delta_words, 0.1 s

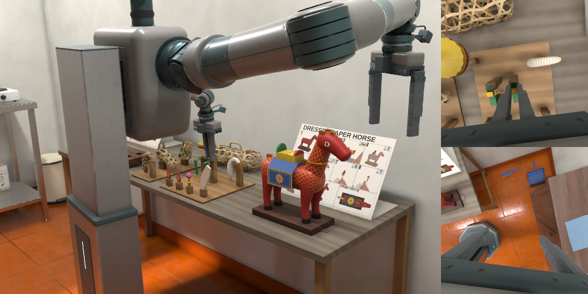R 386 254 1086, 0 100 0, 31 0 -95, 128. L -63 582 1987, 6 100 6, 68 0 -73, 15. Base. Camera 1427, -1 26 97, 100 4 0

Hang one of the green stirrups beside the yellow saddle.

R right 0 tipaway 0 L up 7 close 4 B500500500
